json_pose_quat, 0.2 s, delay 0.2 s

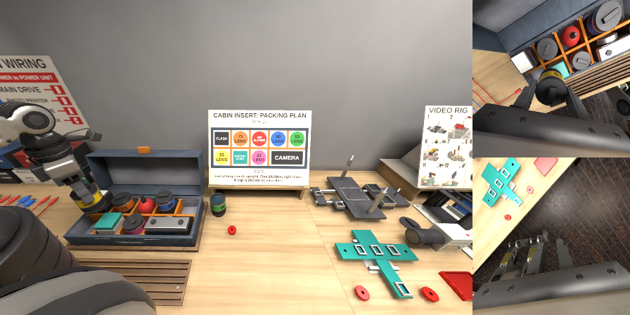R 330 -350 272, 0 0 -100, 0 -100 0, 22. L 156 554 187, 1 0 -100, -16 -99 0, 55. Base. Head 31 34. Camera 115 46 508, 70 43 -57, 52 -85 0
{"right": {"position": [0.330, -0.350, 0.272], "rotation": [0.000, 1.000, -0.002, 0.000], "gripper": 0.022}, "left": {"position": [0.156, 0.554, 0.187], "rotation": [0.000, -0.997, 0.081, -0.003], "gripper": 0.055}, "base": [0.000, 0.000, 0.000], "head": [0.548, 0.602]}

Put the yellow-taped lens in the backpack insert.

{"right": {"position": [0.331, -0.351, 0.272]}, "left": {"position": [0.123, 0.591, 0.162], "rotation": [0.001, -0.997, 0.080, -0.002], "gripper": 0.045}, "head": [0.546, 0.601]}
